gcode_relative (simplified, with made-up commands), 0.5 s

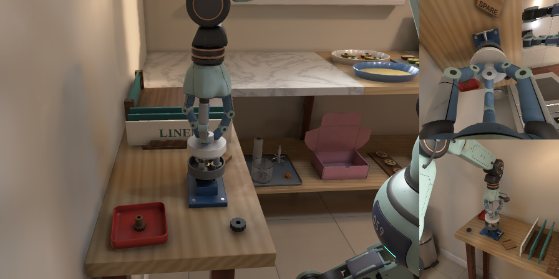R 452 -45 139, 0 0 -100, -74 68 0, 21, tips 0 -19 146, 16 9 147, -16 9 146. Base. Camera 501 572 456, -8 -88 -47, -100 8 1

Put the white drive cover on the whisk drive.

G91 G1 X0.3 Y0.2 Z-11.9 A0.0 B0.0 C0.0 S6.0
